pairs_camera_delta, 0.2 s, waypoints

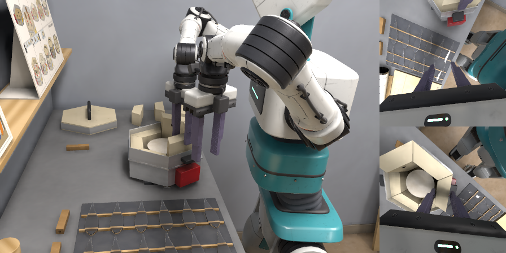R -24 33 1110, -5 91 41, 64 34 -69, 47. L 40 65 898, -7 91 40, 77 -21 60, 53. Base. Camera 1493, 7 -91 -40

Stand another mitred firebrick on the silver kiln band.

R: position x=+2 y=-40 z=-12 rotation rx=+0.0 ry=+1.1 rz=+0.8 | L: position x=+0 y=+0 z=+0 | base forward=+0 left=+0 turn_left=+0.0
